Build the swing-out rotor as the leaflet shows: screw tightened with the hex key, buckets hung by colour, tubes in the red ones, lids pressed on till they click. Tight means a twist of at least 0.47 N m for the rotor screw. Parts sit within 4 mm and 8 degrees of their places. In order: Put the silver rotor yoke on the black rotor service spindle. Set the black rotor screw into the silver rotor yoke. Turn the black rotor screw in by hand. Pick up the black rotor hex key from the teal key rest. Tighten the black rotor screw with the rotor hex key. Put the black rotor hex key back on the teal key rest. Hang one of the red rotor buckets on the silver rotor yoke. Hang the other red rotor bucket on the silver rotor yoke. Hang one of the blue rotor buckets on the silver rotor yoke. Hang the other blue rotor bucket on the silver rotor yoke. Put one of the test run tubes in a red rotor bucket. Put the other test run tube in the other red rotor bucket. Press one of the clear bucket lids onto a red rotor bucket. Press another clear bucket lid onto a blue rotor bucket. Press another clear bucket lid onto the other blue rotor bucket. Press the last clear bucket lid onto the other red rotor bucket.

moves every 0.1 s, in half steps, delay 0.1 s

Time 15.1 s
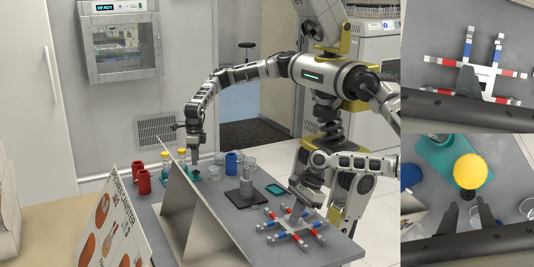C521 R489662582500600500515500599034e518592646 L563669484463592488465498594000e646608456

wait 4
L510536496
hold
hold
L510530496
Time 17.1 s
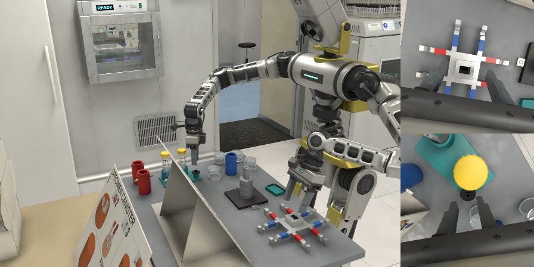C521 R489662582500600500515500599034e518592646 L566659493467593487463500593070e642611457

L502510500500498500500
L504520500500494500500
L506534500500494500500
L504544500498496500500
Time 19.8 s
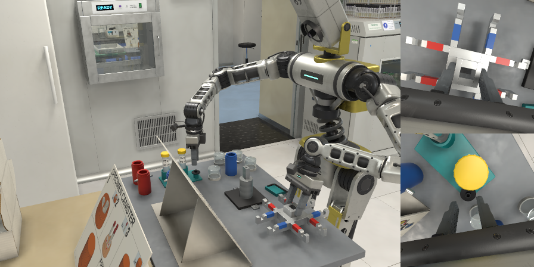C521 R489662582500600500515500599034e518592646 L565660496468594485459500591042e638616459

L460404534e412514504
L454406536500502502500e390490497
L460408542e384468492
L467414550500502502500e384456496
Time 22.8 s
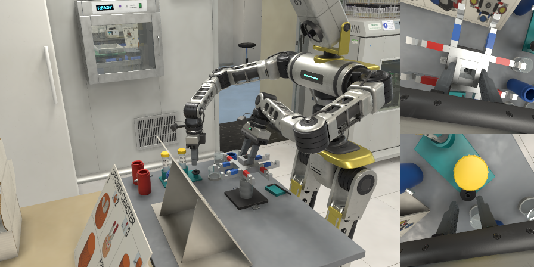C521 R489662582500600500515500599034e518592646 L534643542467594487463500593042e571595479

L500506500
L500506500
L500506500
L500506500
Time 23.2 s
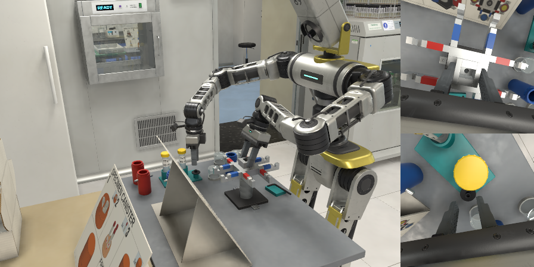C521 R489662582500600500515500599034e518592646 L534646542467594487463500593042e572596479

L500506500
L500506500
L500506500
L500508500
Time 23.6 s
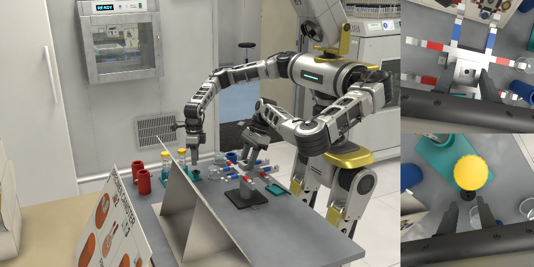C521 R489662582500600500515500599034e518592646 L534648542467594487463500593042e572597480

L500508500
L500506500
L500506500
L500506500
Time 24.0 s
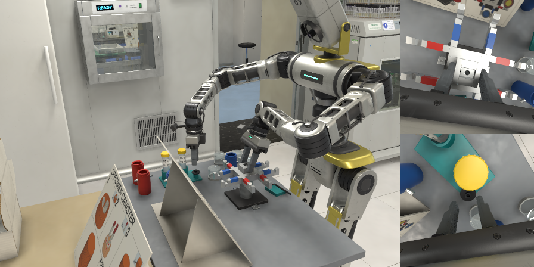C521 R489662582500600500515500599034e518592646 L534651542467594487463500593042e572599480

L500504500
hold
hold
R500506500 L500502500500500500522
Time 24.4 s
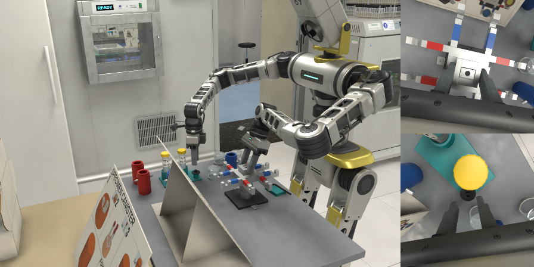C521 R489662582500600500515500599034e518592646 L534652542467593487463500593042e572599480

R500514502
R500526502 L502494500
R500534502500498500500 L502484500
R500534502 L506472496500504498500
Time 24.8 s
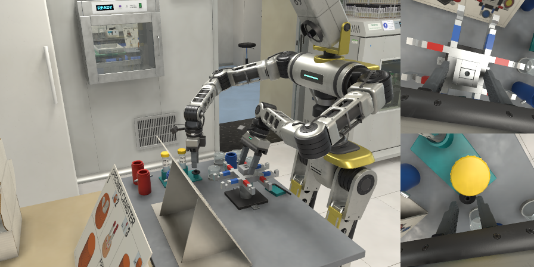C521 R489668583500600500514500599034e519595646 L534650542467593487463500593064e572598480

R500530500 L510464492500508498500
R502522498 L519470485500514500500
R500512500500500502466 L527480477500522498500
L533490472498530498500
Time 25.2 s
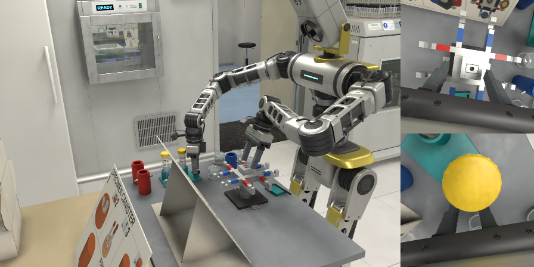C521 R489672583500600500514500599017e519597645 L538644538467594490474501596064e575594474

L540498470498534498460
L542502468500534498500
L542500466500534498500
L542500466498536496500
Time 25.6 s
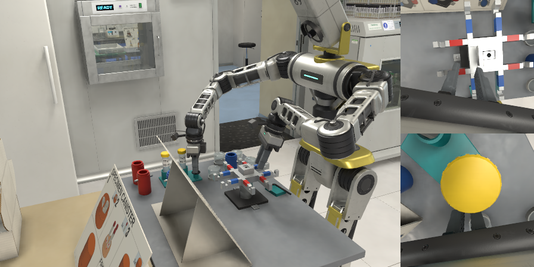C521 R489673583500600500514500599012e519597645 L547643531466594499500501600024e586592463

L542500468498536496500
L542500468500534498500e566478457
L542504468500534498500e570476459
L536512468500534498500
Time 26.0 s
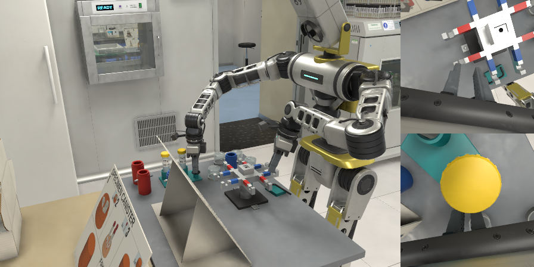C521 R489672583500600500514500599012e519597645 L556644524469595507527502596024e601587453

L526520469500534498500
L527528473500534498500
L533534474498536498500
L537534476498536498500
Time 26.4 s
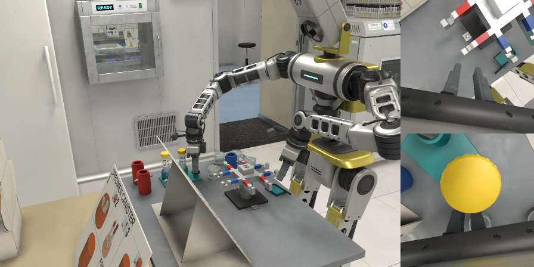C521 R489672583500600500514500599012e519597645 L563650517473595514552502586024e615586448

L539534478498534496500
L539536478500534496500
L537536478500534498500
L535536478500534498500
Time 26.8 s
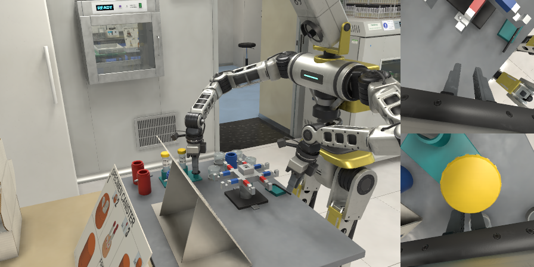C521 R489672583500600500514500599012e519597645 L571658512479596520572501569024e626586447

L531536477498534498500
L525536481498530498500
L519534485500522498500
L512526493500514500500
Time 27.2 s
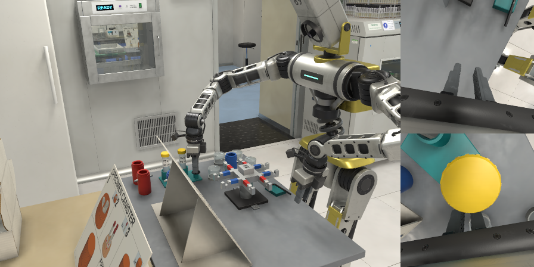C521 R489673583500600500514500599012e519597645 L577666508486596524586500552024e631586447

L504516498500508500500
hold
L500502500
hold
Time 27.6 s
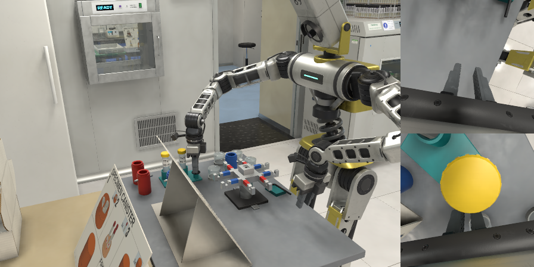C521 R489672583500600500514500599012e519597645 L578668508487596524587500548024e631586447

hold
R500494500
R500486500
R502474498500498500500
R506464496500494500500
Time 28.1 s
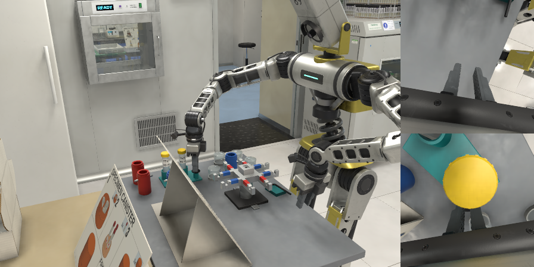C521 R489669583500600500513500599012e519596646 L578668508487596524587500549024e631586447

R510458491502488500500
R517456485502480498500
R523456479500472498500
R529458475500466500500
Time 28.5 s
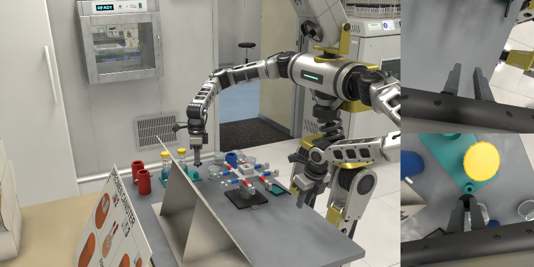C521 R493660579500600500499500600012e518592646 L578668508487596524587500549024e631586447

R529458475500464500500
R529458475500464500500
R529458473500466500500
R531458474500466500500
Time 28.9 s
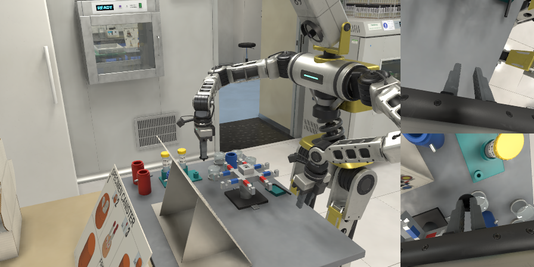C521 R499650574499600500471500596012e516588643 L578668508487596524587500549024e631586447

R529458475500464500500
R529460475500464498500
R531464472500466498500
R534470470500466500500
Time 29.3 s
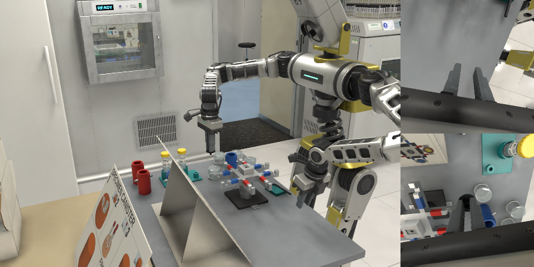C521 R506642568500600500447500585012e515585639 L578668508487596524587500549024e631586447

R538480468500464500500
R540490466500464500500
R542496464500466500500
R544500464500466500500
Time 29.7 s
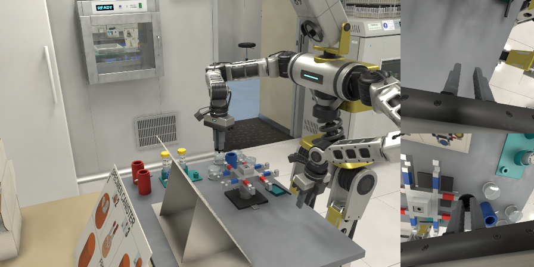C521 R515639560500600500426500567012e513584632 L578668508487596524587500549024e631586447

R544500462500464500500
R544500462500464500500
R544500462500466500500
R544500464500466500500
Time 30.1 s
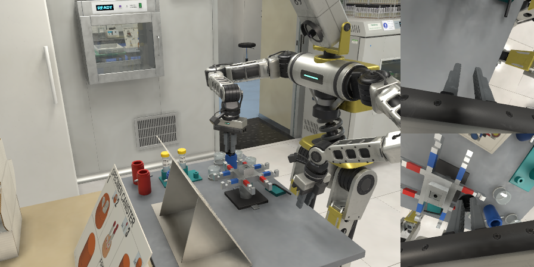C521 R524639552499600500410499544012e513585623 L578668508487596524587500549024e631586447

R542500464500464498500
R540502464498466498500
R536508470498472500500
R527512477500478500500
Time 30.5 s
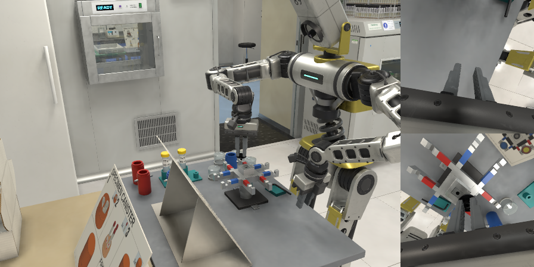C521 R533640544500600500402500520012e513585614 L578668508487596524587500549024e631586447

R515512487500488500500
R506512494500496500500
hold
hold
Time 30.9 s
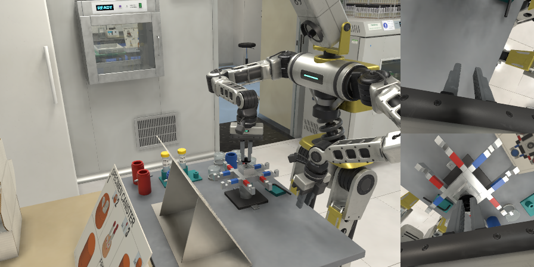C521 R535642542500600500401500515012e514587611 L578668508487596524587500549024e631586447

hold
R500500500
R500502500
R500506500
R500510500
R500512500
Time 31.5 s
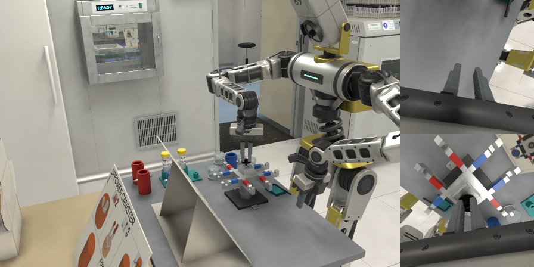C521 R535643542500600500401500515012e514587611 L578668508487596524587500549024e631586447

R500510500
R500510500
R502512500
R502512500
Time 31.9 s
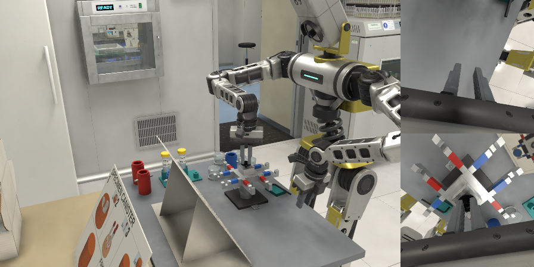C521 R535646542500600500401500515012e514589611 L578668508487596524587500549024e631586447

R500510500
R500500500
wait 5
R500500500500502500500
R500500500500520500500
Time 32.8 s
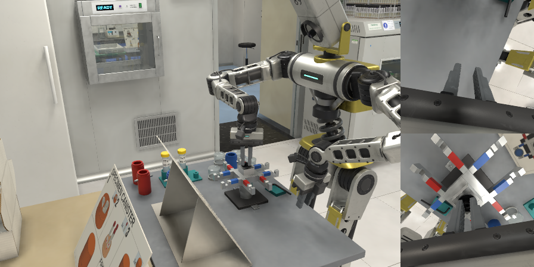C521 R535646542500600500401500515012e514589611 L578668508487596524587500549024e631586447

R500500500500546500500
R500500500500572500500
R500500500500592500500
R500500500500602500500
